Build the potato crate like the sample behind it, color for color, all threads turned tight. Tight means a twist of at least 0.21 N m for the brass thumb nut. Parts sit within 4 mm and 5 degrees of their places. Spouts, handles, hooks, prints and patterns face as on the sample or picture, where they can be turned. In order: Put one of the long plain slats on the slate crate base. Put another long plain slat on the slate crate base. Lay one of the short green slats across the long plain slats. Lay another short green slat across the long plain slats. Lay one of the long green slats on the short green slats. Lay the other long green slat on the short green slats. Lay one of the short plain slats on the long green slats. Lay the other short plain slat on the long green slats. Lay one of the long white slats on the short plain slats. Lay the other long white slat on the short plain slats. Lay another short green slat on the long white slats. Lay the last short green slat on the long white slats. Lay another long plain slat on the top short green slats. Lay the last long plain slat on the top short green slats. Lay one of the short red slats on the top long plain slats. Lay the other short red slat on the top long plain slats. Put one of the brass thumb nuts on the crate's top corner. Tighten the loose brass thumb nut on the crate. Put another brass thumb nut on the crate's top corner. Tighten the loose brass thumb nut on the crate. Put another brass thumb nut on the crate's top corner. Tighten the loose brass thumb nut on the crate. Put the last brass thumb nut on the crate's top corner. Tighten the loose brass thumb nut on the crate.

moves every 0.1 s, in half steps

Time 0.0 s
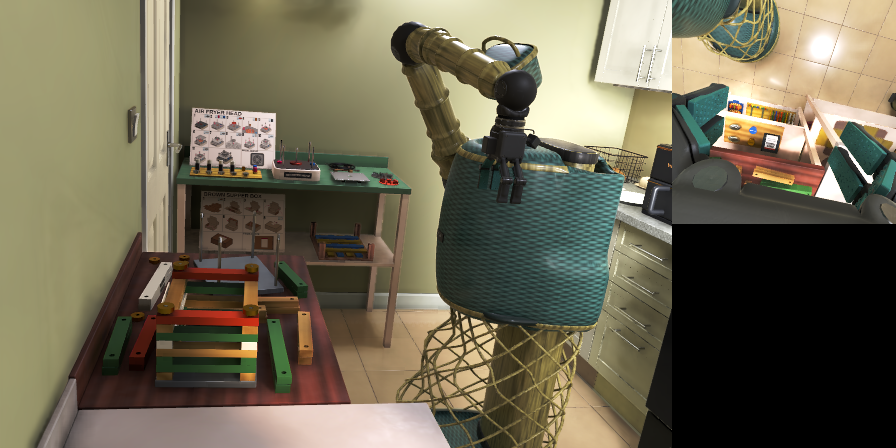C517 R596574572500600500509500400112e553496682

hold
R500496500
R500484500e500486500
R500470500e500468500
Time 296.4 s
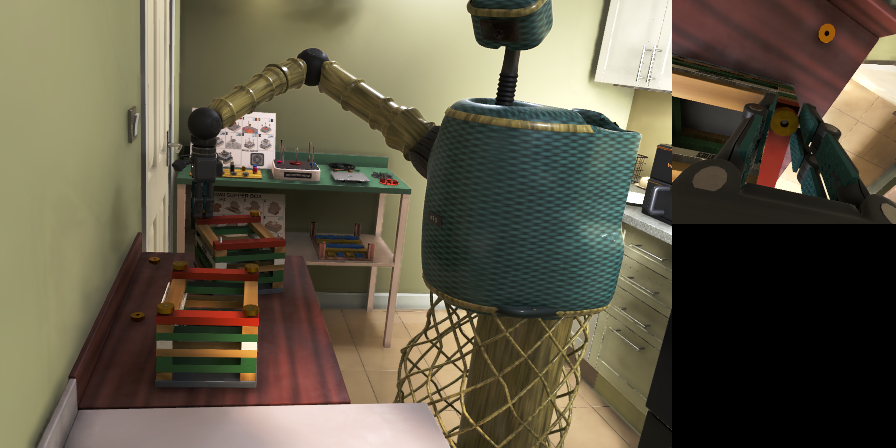C517 R419616643500600500466500594027e484520736

R500500500500566500500
R500500500500594500500
R500500500500604500500
R500500500500606500500e502480488
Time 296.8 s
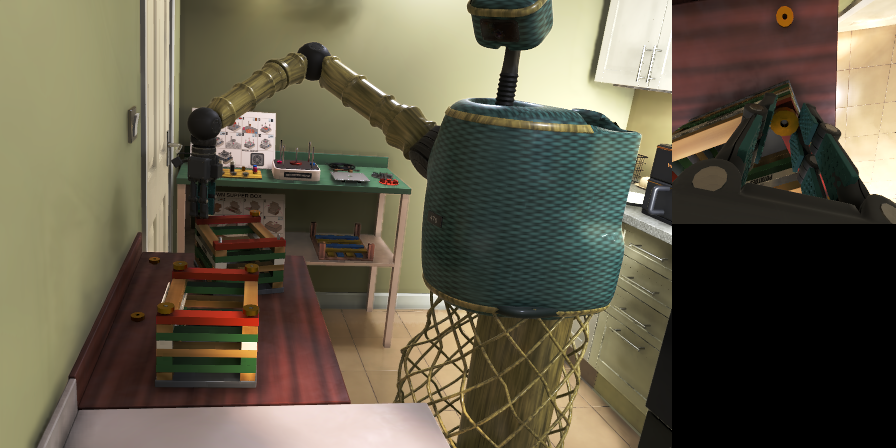C517 R419616643500600500535500594027e485515734

R500500500500606500500
R500500500500604500500
R502500501500604500500
R502500501500604500500
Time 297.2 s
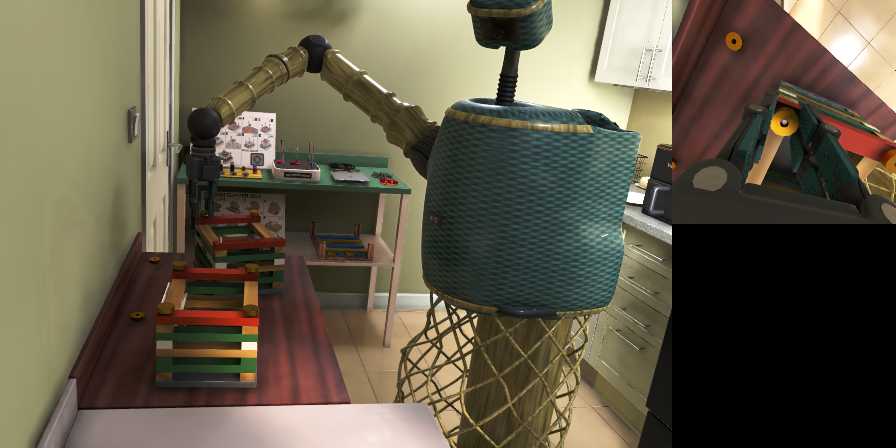C517 R419616643500600500592500540027e485509730

R502500501500606500500
R502500501500606500500
R502500501500604500500
R504500501500580500500
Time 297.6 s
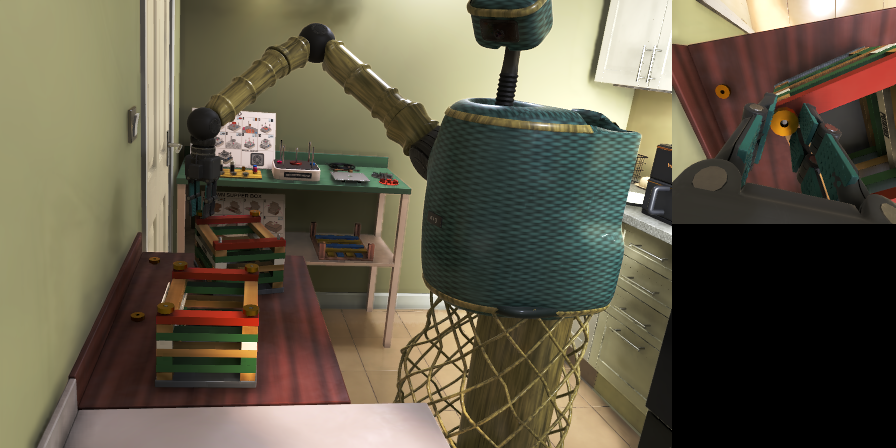C517 R418616643500600500593500464027e486501724

R504500501500538500500
hold
hold
R504500501500500500510
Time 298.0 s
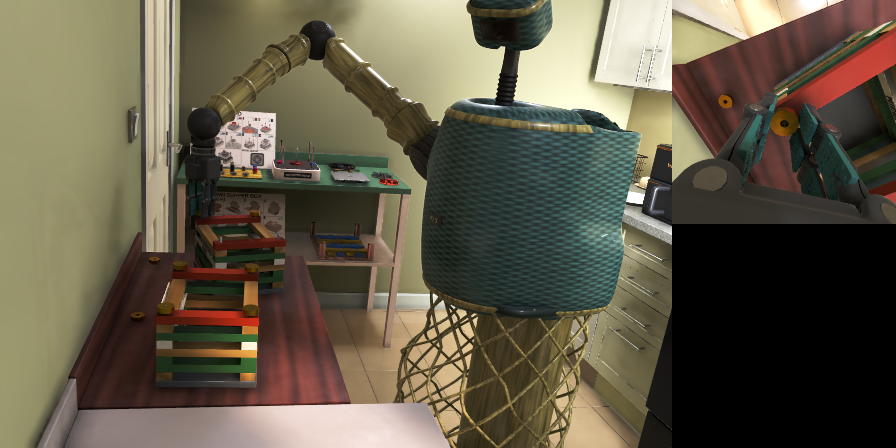C517 R418616643500600500589500455027e487499722

hold
hold
hold
R501500498500492500500e496508505
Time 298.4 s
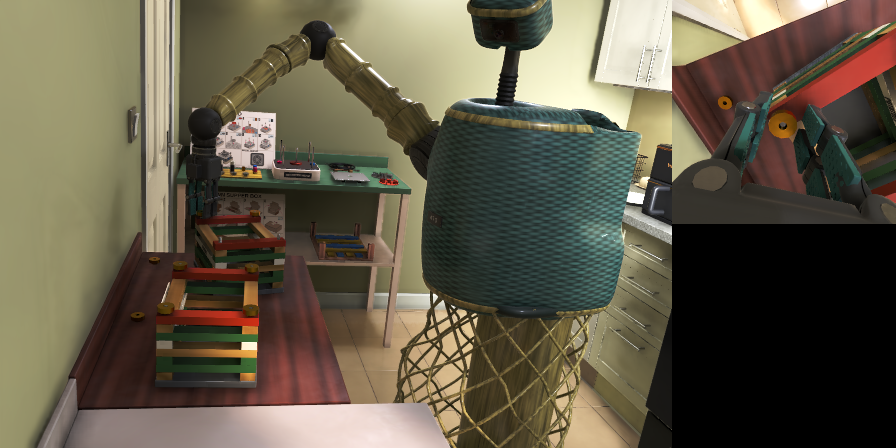C517 R419616643500600500590500456037e487499723

R501500498500454500500e494524517
R501500498500414500500
R500500500500396500500
R500498500500394500500
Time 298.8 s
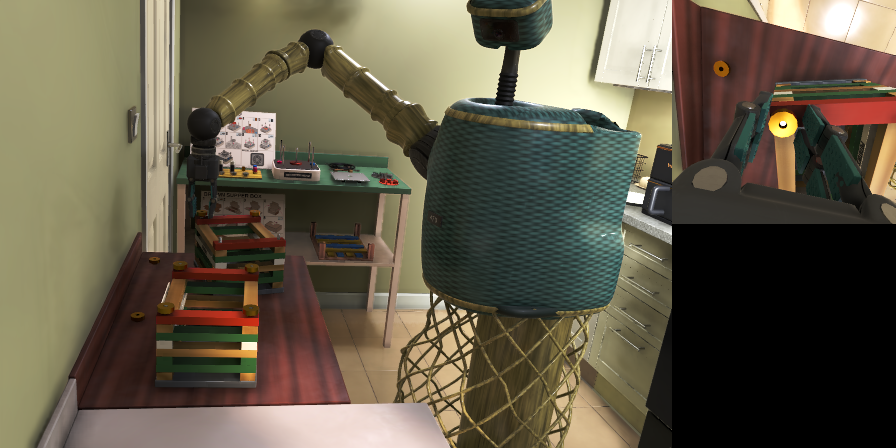C517 R419616643500600500598500518037e486506728

R501500498500394500500
R501500498500394500500
R501498498499394502500
R502500501499398502500
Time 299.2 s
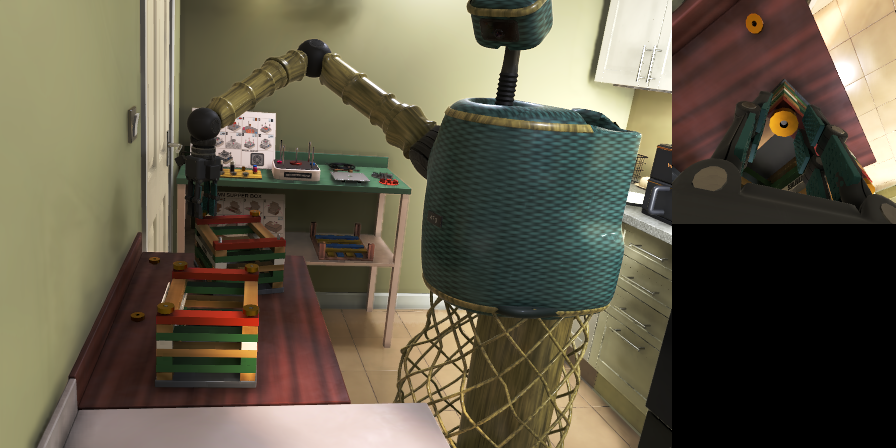C517 R419616643500600500555500583037e485513732

R502500501500400500500
R501500498500398500500
R501500498500398500500
R501498498500398500500
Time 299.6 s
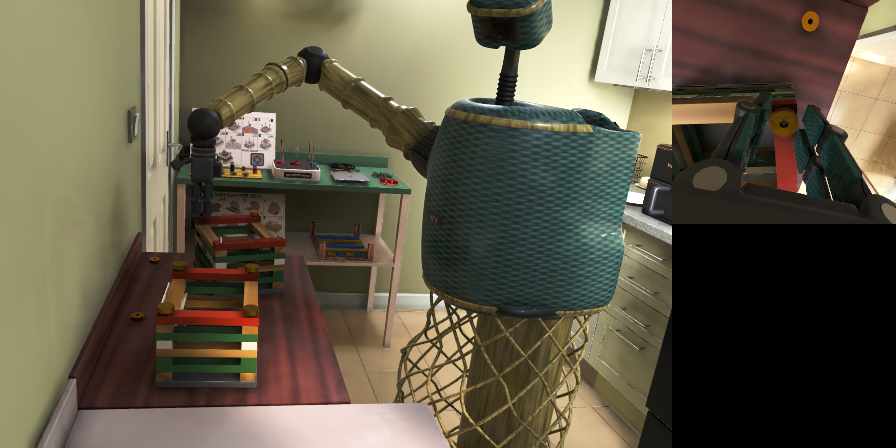C517 R419616643500600500482500598037e484518735

R500498500499398502500
R500498500499398502500e498526512
R503500499500398500500
R503500499500398500500
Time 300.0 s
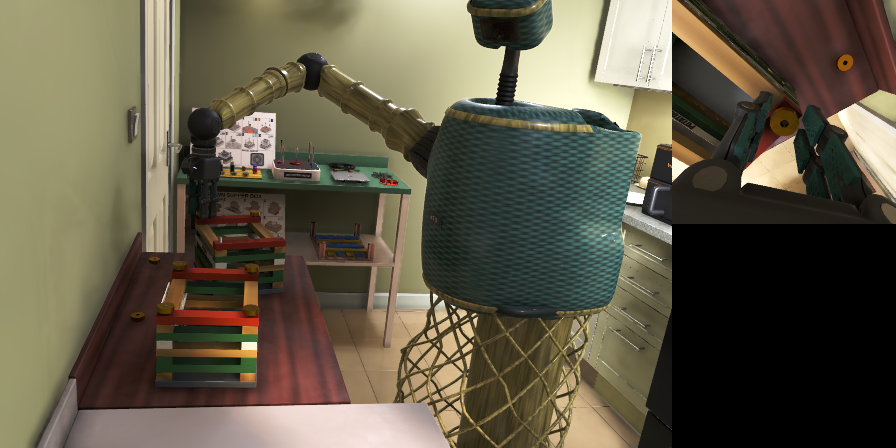C517 R419616643500600500418500557037e484523738

R501498498500400500500
R501498498502400501500
R501500498500398500500
R500500500500398500500
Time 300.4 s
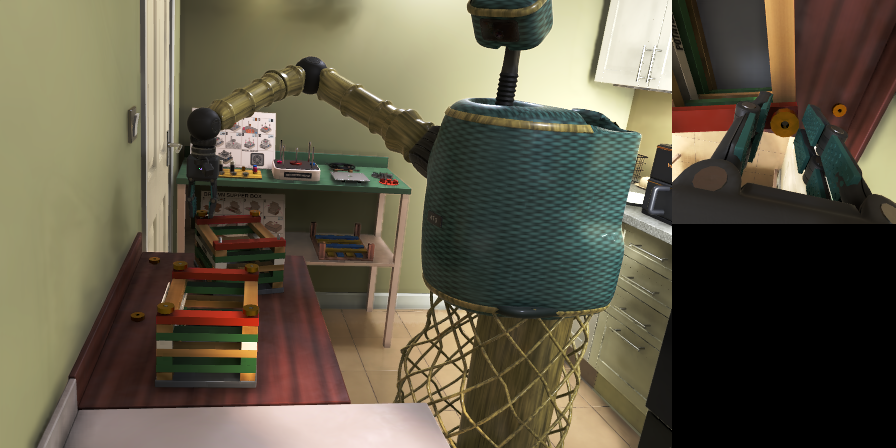C517 R419616643500600500400500493037e484526739

R500500500499400502500
R503500499500400500500
R503500499500400500500
R501498498500398500500
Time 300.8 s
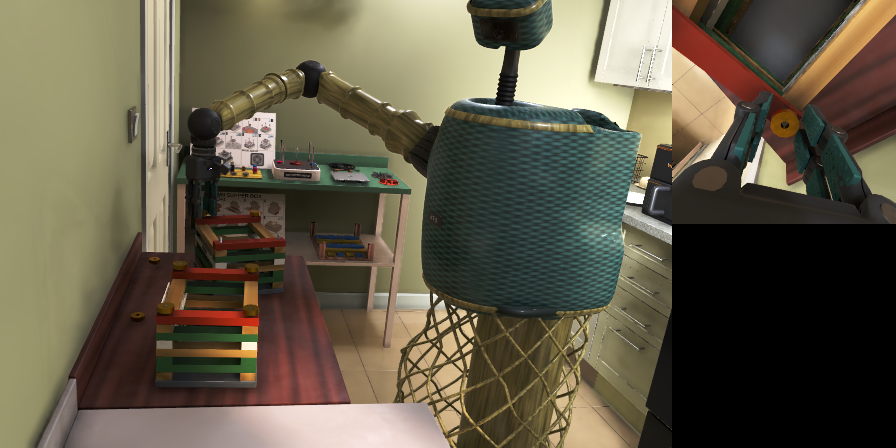C517 R419616643500600500441500419037e483529740

R501498498500398500500
R501498498500398500500
R500500500500406500500e498518506
R500500500500442500500
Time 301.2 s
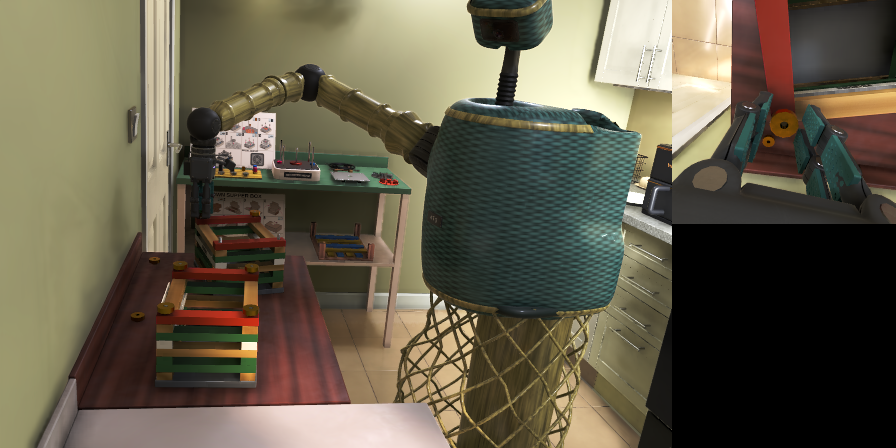C517 R419616643501600500508500400037e483532741

R500500500499480502500
hold
R503498499502500501463
hold
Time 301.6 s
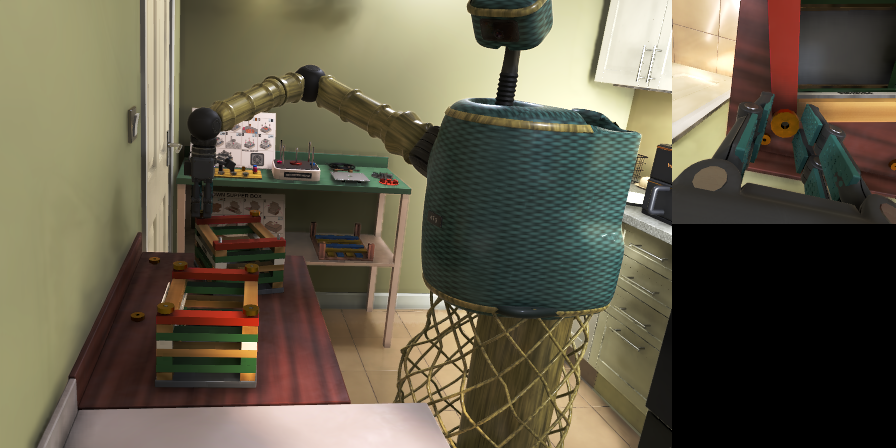C517 R419616643500600500512500401027e483533742

hold
hold
R503500499498508499500
R501500498498544499500
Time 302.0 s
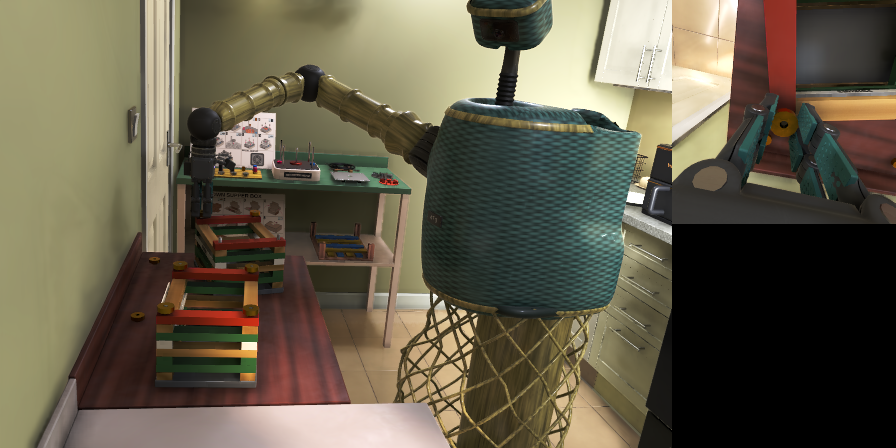C517 R419616643500600500505500400025e483532741

R503500499500580500500
R503500499500598500500
R503500499500602500500
R503500499500602500500
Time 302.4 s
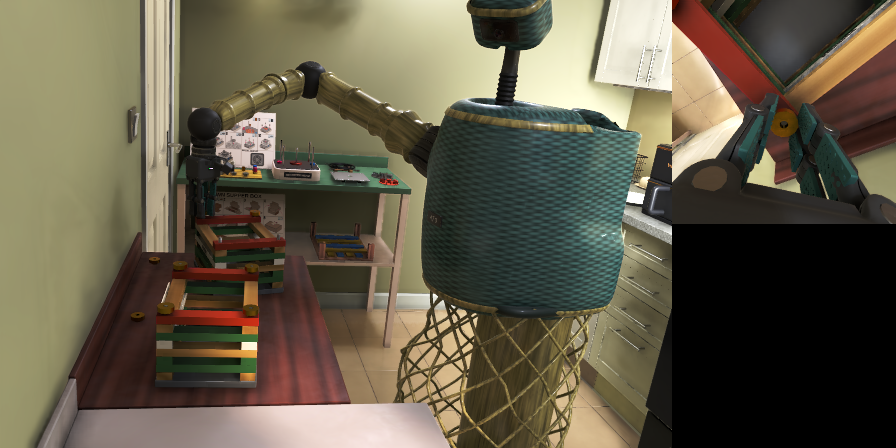C517 R419616643500600500436500423025e483530740

R503500499498600499500
R503500499498602499500
R503500499500602500500
R503500499500602500500
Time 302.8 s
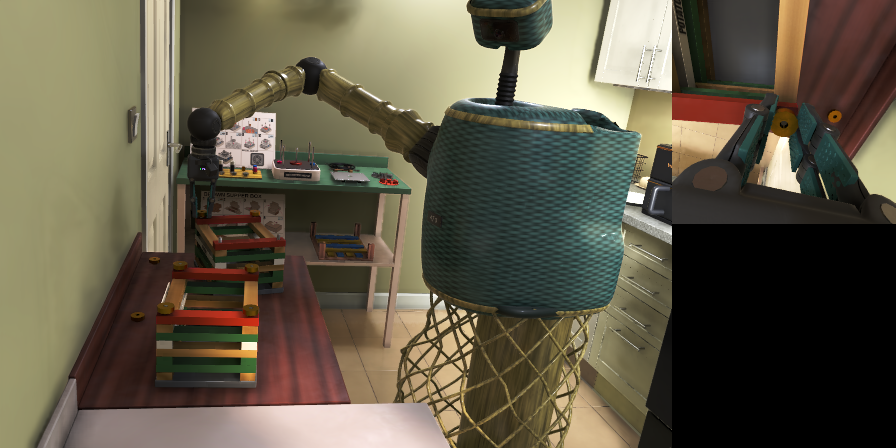C517 R419616643500600500402500479025e483527739

R503500499500602500500e501490496
R503500499500602500500
R503500499498602499500
R503500499500600500500
